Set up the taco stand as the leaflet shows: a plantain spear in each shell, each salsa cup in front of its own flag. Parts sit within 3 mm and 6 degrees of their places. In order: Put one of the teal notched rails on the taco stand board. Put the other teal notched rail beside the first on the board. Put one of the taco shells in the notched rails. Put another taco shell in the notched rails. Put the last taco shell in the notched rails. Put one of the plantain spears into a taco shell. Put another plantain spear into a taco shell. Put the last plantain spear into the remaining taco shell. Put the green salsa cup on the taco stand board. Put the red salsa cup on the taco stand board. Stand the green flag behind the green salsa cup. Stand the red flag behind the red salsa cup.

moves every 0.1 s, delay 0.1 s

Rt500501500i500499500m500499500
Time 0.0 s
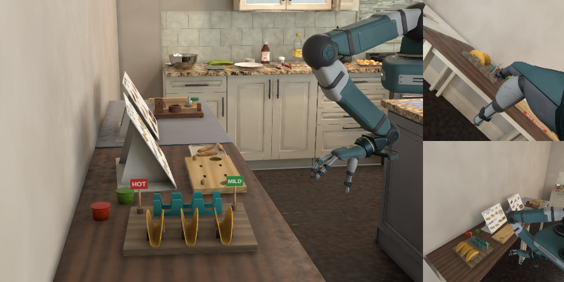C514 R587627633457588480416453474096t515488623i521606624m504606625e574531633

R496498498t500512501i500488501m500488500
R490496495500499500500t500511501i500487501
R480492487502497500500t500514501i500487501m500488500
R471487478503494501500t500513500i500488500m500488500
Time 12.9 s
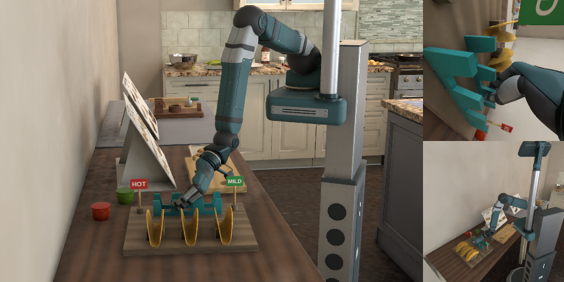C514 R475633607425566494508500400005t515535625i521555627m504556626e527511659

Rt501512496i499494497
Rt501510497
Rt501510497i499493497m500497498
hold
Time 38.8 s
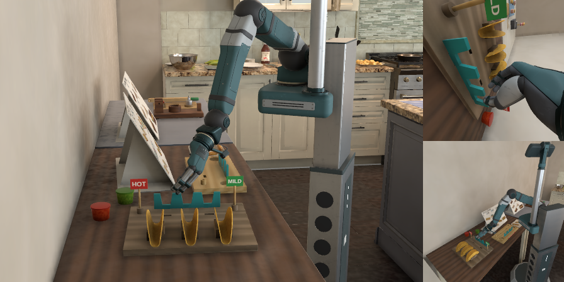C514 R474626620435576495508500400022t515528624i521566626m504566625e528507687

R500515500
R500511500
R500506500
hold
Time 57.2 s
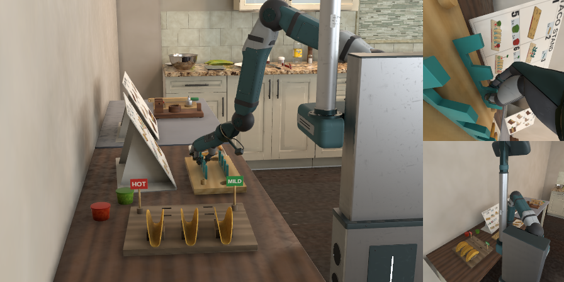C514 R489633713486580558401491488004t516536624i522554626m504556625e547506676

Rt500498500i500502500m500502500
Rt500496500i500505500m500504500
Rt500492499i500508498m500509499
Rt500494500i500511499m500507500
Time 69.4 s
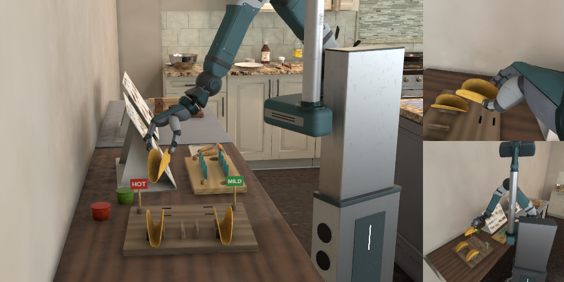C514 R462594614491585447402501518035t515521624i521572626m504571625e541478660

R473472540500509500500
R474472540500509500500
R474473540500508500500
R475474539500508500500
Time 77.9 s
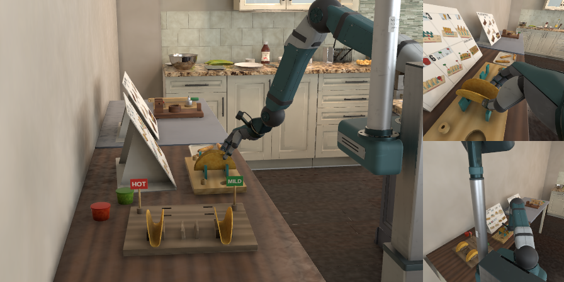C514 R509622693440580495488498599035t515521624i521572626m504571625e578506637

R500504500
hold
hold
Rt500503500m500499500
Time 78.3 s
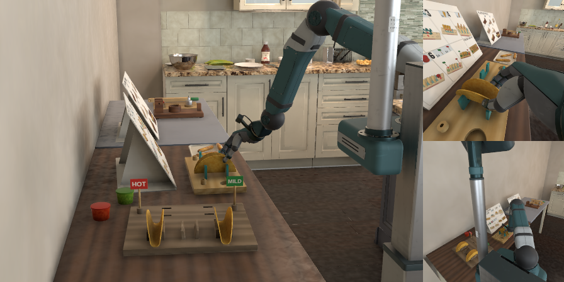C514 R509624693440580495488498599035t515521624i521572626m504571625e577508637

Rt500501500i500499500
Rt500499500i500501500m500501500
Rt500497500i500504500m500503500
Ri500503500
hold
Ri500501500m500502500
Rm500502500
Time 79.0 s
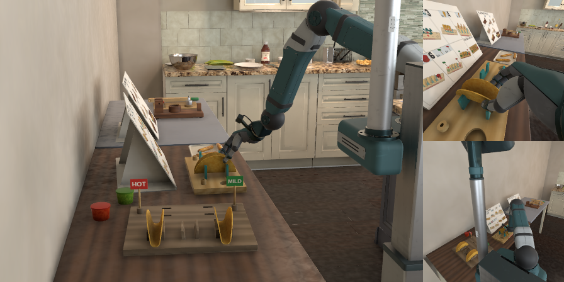C514 R509624693440580495488498599042t515518624i521576626m504574625e577508637

hold
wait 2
R500493500
R501485500
R501480497
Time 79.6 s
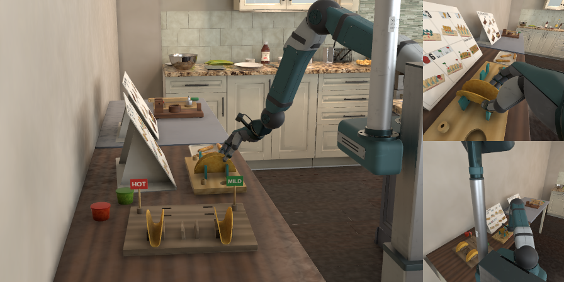C514 R509622693440580495488498599043t515518624i521576626m504576625e577507637

R501479492500499499500t500495500i500504500m500505500
R501482479500497499500
R501485465500495499500
R502488454500493499500
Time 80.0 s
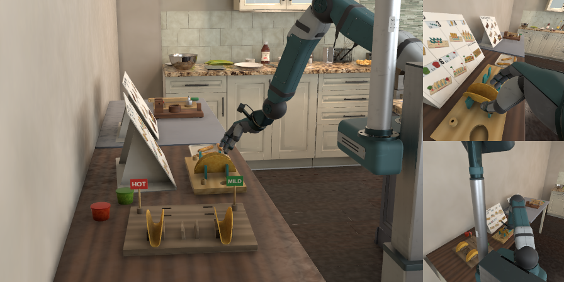C514 R510614687441580493485498599050t515514624i521579626m504580625e580499633

R502491449500492498500
R502493448500492498500
R501493448499492498500
R501493446499491498500
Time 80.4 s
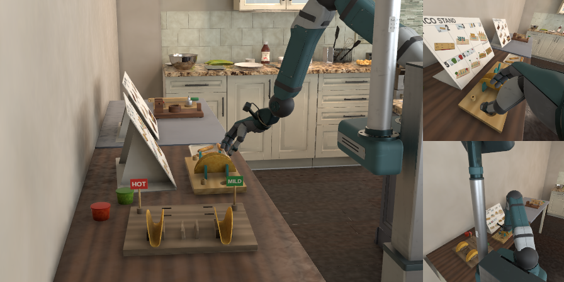C514 R511610666444582487474498597052t515513624i521580626m504581625e580491624

R501494446500490499500
R501495446500490499500
R501494446499490498500
R501494446499489498500
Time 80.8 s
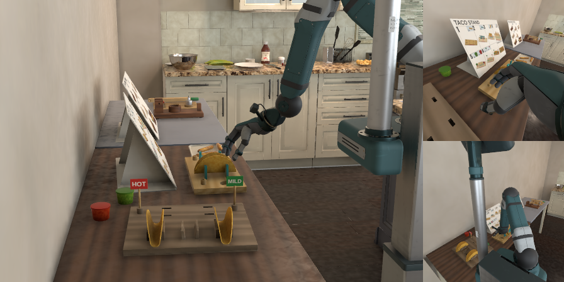C514 R513607643448583480461498592052t515513624i521580626m504581625e580484614

R501495446500489498500
R501495447500489499500
R501495449500489499500
R501496455500490499500
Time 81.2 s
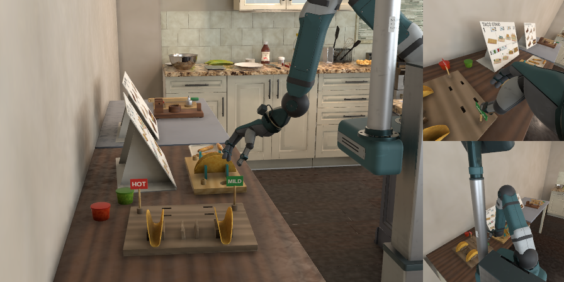C514 R514605621454584472447499585052t515513624i521580626m504581625e581479604

R500496463500491499500
R499497474500494499500
R500498483499496499500
R500500491
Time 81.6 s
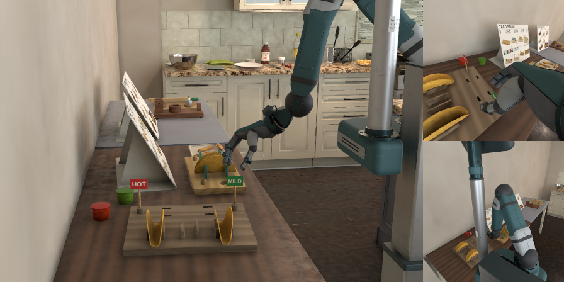C514 R515604608458585467438499578052t515513624i521580626m504581625e581477597

hold
hold
hold
B501500501
B508500506
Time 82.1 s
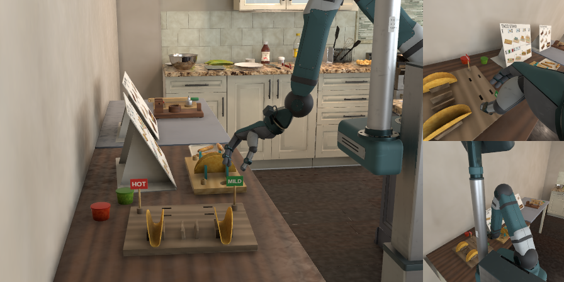C514 R514604606459585467437500578052t515513624i521580626m504581625e581476596

B521500517
B535501530
R499500503 B547502540
B555502546
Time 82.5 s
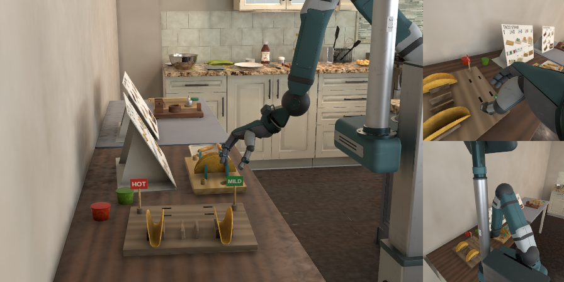C514 R512603609460585465434500575052t515513624i521580626m504581625e579476602

R500500499 B559503548
B558503548
B553502542
B544502534
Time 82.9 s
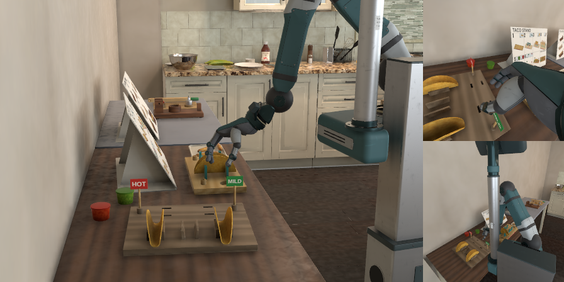C514 R502603615466585459424500564052t515513624i521580626m504581625e570476618

B531501525
R501499499 B516501512
B509500504
B515500507
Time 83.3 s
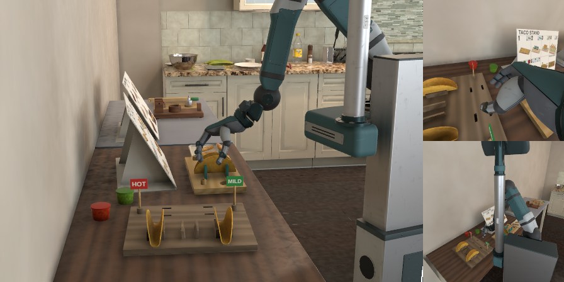C514 R496604619469585457419501558052t515513624i521580626m504581625e564476627

B528501515
R498501504 B542501522
B552501525
B557502529
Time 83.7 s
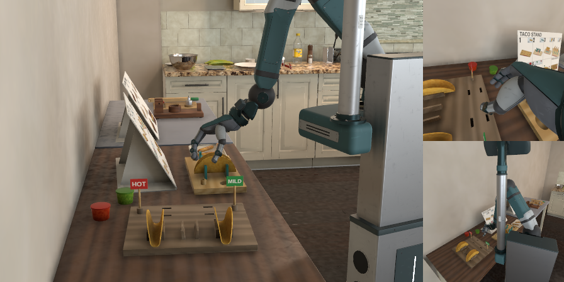C514 R492603624471585456416500555052t515513624i521580626m504581625e559476635

B559502531
R500500499 B557502528
B550501525
B539501520
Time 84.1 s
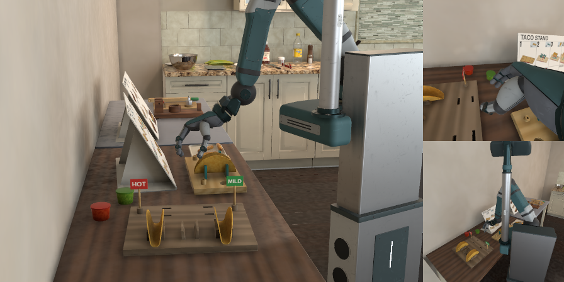C514 R481603635475585453412500547052t515513624i521580626m504581625e546476652

B526501513
B512500506
R501500500
hold
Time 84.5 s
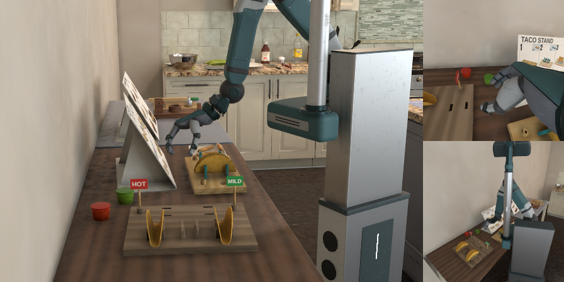C514 R475604640477585452410500543052t515513624i521580626m504581625e540476659

hold
hold
R503501495500498500500 B500500500
R508502486500496500500
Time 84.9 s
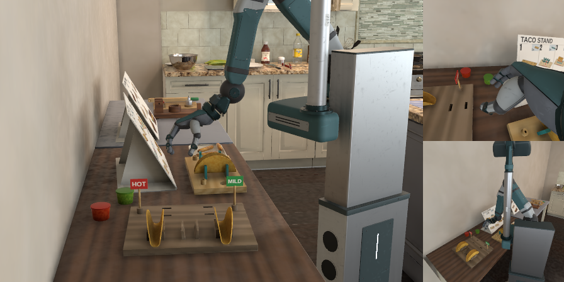C514 R475604640477585452410500544052t515513624i521580626m504581625e540476659

R514504475500493500500
R518506465500491500500
R521507459500489500500
R523507455500488500500
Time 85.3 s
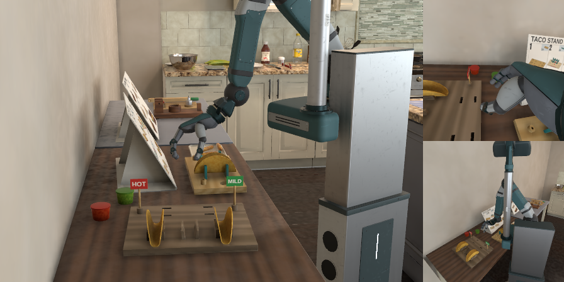C514 R480605630482585451406500535052t515513624i521580626m504581625e540477655

R524507454500487500500
R525508454500487500500
R525508454499487500500
R524508454499488500500
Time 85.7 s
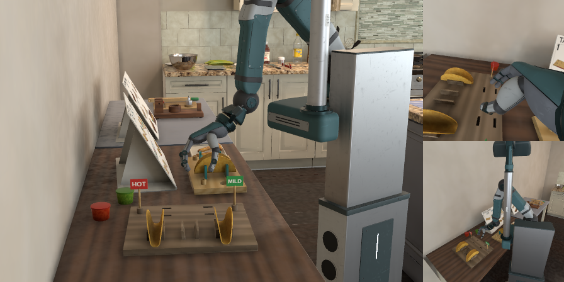C514 R491609612491585449401500517052t515513624i521580626m504581625e541479644

R524510454500488500500
R522511457500488500500
R519511464500490500500
R516511472500493500500
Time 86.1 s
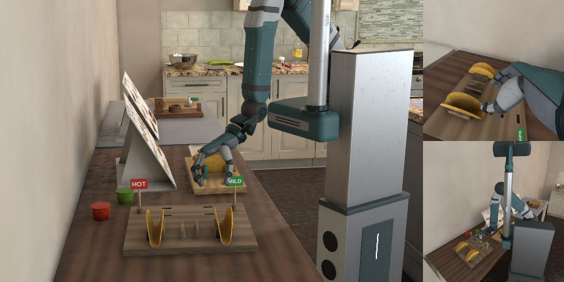C514 R501613593500585448400500499052t515513624i521580626m504581625e542483633

R510510482499496500500
R506509490499498500500
R503505496500499500500
hold
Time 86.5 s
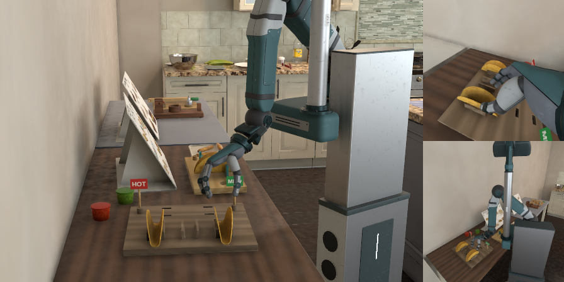C514 R505618585504585448400500492052t515513624i521580626m504581625e542488627

hold
hold
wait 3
R499506500
R498513499499501500500
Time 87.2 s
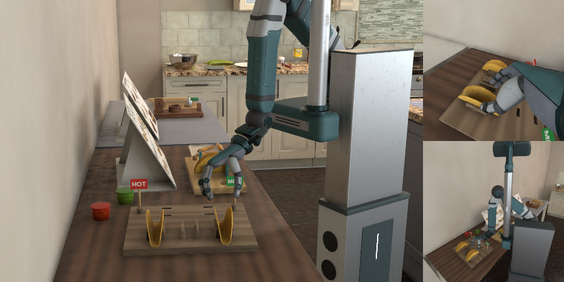C514 R505618585505585448400500491052t515513624i521580626m504581625e542488627

R499517499
R500518500
R500516501
R500512501
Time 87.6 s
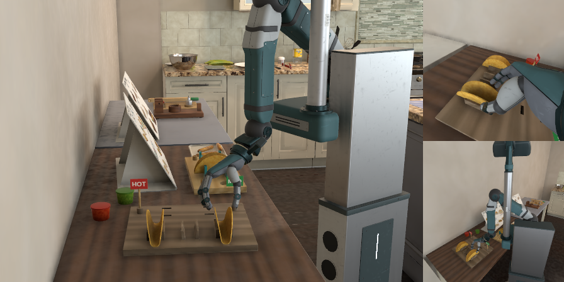C514 R505625584504585447400500492052t515513624i521580626m504581625e538494623

R500506501
R500502500
hold
Rt501506500i500495500m500495500
hold
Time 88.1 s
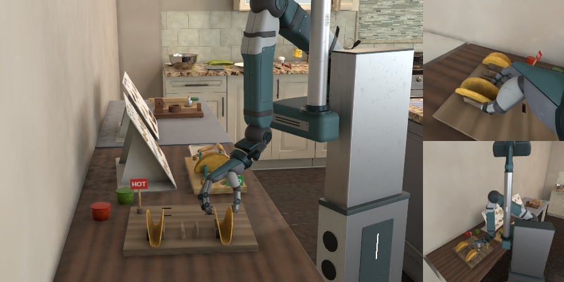C514 R505628585504585447400500492052t515513624i521580626m504581625e536497622

Rt500506500i500495500m500495500
Rt500504500i500494500m500495500
Rt500504500i500494500m500495500
Ri500494500m500495500
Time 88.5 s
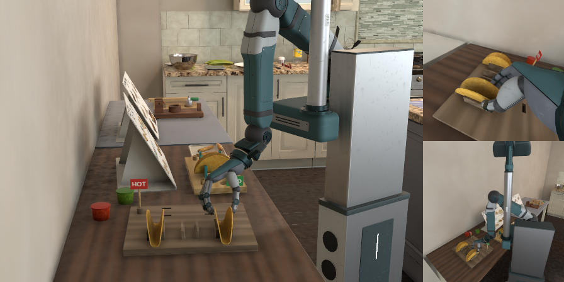C514 R505628585504585447400500492040t515519624i521574626m504575625e536497622

Rt500499500i500499499m500495500
Rm500495500
Rt500501500i500497500m500499500
Rt500506499i500495499
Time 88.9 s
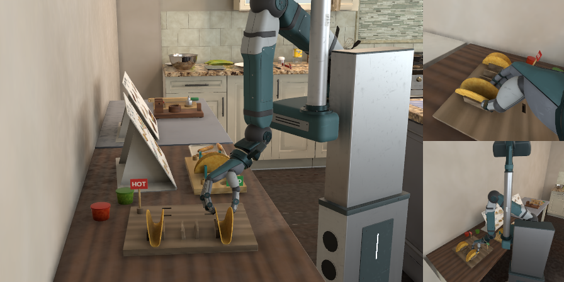C514 R505628585504585447400500492037t515518624i521571625m504569626e536497622

hold
Ri500496499
hold
Rt501505500
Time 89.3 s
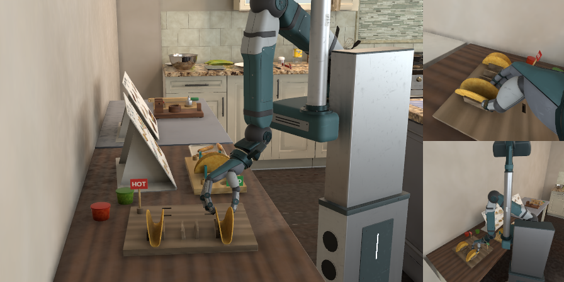C514 R505628585504585447400500492035t515519624i522570625m504570626e536497622

hold
R500499500
R500493500
R500486501
R500479501
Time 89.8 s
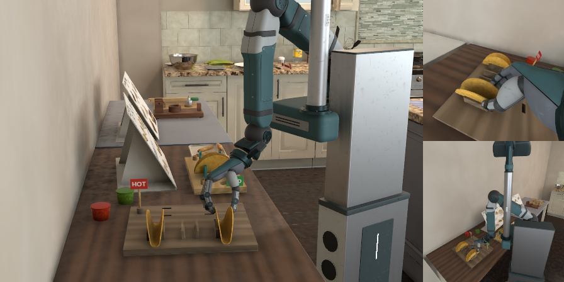C514 R505627584504585447400500492035t515520625i522570625m504570626e537496623

R499474502500501500500
R492471509500503499500
R484470519500506499500
R476474528500509500500
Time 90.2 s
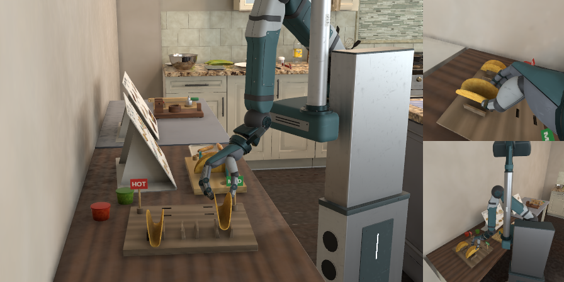C514 R503616586503585447400500494035t515520625i522570625m504570626e542487628

R471479534500510500500
R468483536500511500500
R466485538500512500500
R465487539500512500500
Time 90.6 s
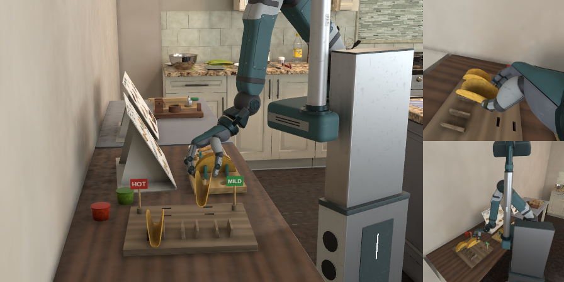C514 R491607599496585447400501509035t515520625i522570625m504570626e544479640

R466489540500512500500
R466489540500511500500
R465489540501511500500
R466490540500511500500
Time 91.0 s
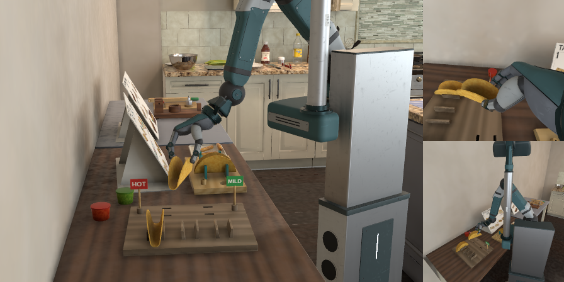C514 R477601615487584448404501526035t515520625i522570625m504570626e542477650

R468491539500510500500
R472492533500508500500
R477494527500506500500
R485496520500504500500
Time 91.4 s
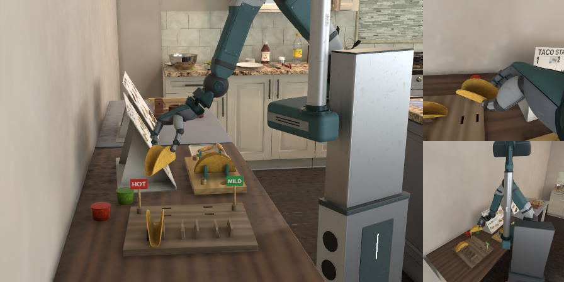C514 R463597630480584450408502540035t515520625i522570625m504570626e541476657

R491497513500503500500
R496498507
hold
hold
